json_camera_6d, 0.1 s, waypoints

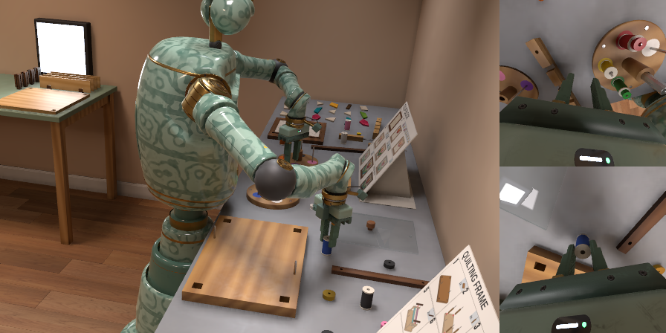R 219 204 1477, -6 93 37, 51 35 -79, 27. L 147 -31 1866, -7 92 38, -72 22 -66, 33. Base. Camera 778, 6 -92 -38
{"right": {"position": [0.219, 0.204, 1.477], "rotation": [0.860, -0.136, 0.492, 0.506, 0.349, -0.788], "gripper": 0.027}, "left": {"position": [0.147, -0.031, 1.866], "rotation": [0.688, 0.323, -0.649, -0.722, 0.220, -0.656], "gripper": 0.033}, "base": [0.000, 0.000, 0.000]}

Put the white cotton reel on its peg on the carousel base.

{"right": {"position": [0.220, 0.179, 1.467], "rotation": [0.860, -0.137, 0.491, 0.506, 0.348, -0.789], "gripper": 0.022}, "left": {"position": [0.147, -0.031, 1.865], "rotation": [0.683, 0.327, -0.653, -0.727, 0.218, -0.651], "gripper": 0.033}, "base": [0.000, 0.000, 0.000]}
